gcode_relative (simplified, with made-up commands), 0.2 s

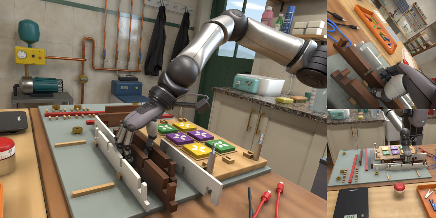R 595 -240 43, 0 0 -100, 100 -1 0, 22, tips 12 22 105, 18 57 106, 4 57 105, -11 58 102. Base. Camera 801 133 261, -55 -80 -25, -83 54 12

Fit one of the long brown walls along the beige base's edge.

G91 G1 X0.0 Y0.0 Z0.0 A0.0 B0.0 C0.0 S10.1
M100 (thumb) 1.1 9.6 -0.3
M100 (index) 0.0 -8.9 0.0
M100 (ring) 0.0 -8.9 0.0
